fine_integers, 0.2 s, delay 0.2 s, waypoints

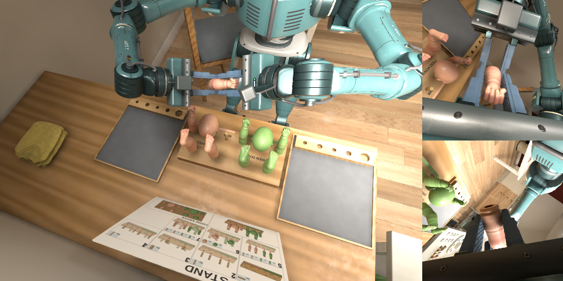R 449 -92 306, -51 74 -43, -76 -16 63, 28. L 470 -56 341, -19 -84 -51, -74 -22 64, 28. Base. Camera 803 59 755, -39 -21 -90, -32 95 -8
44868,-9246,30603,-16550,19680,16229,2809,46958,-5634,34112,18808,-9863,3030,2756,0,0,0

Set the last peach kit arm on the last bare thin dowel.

44926,-9300,30607,-16511,19739,16210,4609,46917,-5663,34116,18759,-9774,2985,18,-8,-38,0
